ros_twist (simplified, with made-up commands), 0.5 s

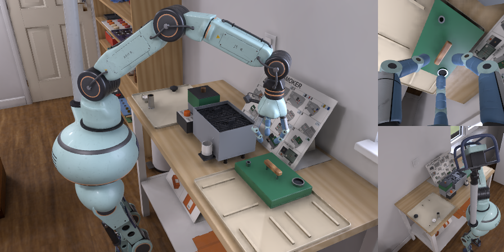R 452 -431 191, 0 1 -100, 100 -1 0, 41, tips 0 -29 146, 25 14 147, -25 14 147. Base. Camera -185 -1200 786, 36 79 -50, 91 -41 -1

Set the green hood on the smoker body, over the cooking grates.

twist: {linear: {x: 0.036, y: -0.039, z: -0.024}, angular: {x: 0.01, y: 0.00, z: 0.00}}
gripper: {position: 0.041}
thumb: {thumb_x: 0.000, thumb_y: 0.000, thumb_z: 0.000}
index: {index_x: 0.000, index_y: 0.000, index_z: 0.000}
middle: {middle_x: 0.000, middle_y: 0.000, middle_z: 0.000}
cmd_vel: {linear: {x: 0.000, y: 0.000}, angular: {z: 0.000}}
